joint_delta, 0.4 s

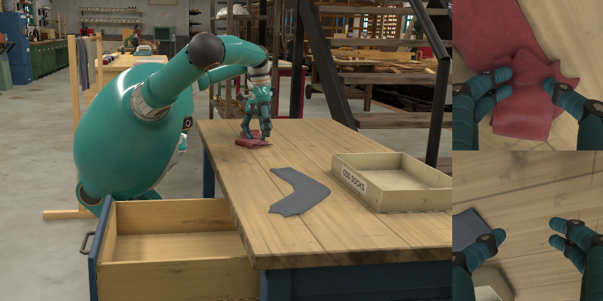R joints 153 78 -100 124 -70 77 157, 448 -155 929, 16 4 -99, -11 99 3, 51, tips 0 -35 145, 12 33 146, -12 33 146. L joints 130 67 -83 128 -78 81 66, 404 106 845, 3 -3 -100, 92 -38 4, 35, tips 0 27 145, 12 -26 147, -12 -26 146. Torso joints 320. Base. Camera 484 -1645 1240, -11 96 -25, 99 12 2

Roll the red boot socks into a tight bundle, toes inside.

R500500500500500500500501t500500500i500500500m500500500 L496499498500495498500491t500495500i500504500m500504500 B500500500
